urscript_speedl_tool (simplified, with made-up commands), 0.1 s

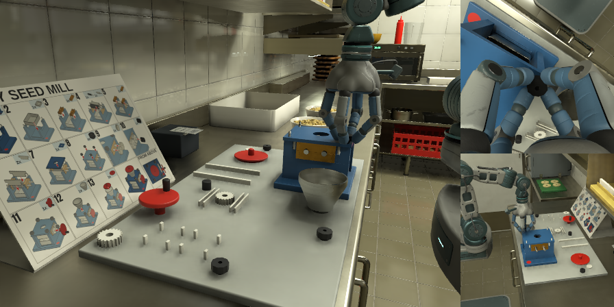R 258 197 776, 0 100 0, -57 0 -82, 19, tips 0 -19 156, 19 0 157, 0 19 157, -19 0 157. Base. Camera 1199, 0 30 95, 100 -1 0

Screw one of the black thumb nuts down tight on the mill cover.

speedl(in_tool([0.000, 0.000, 0.000, 0.01, -0.01, 2.26]), a=5)
rq_move(247)
set_thumb([0.000, 0.000, 0.000])
set_index([0.000, 0.000, 0.000])
set_middle([0.000, 0.000, 0.000])
set_ring([0.000, 0.000, 0.000])
set_base([0.000, 0.000, 0.00])
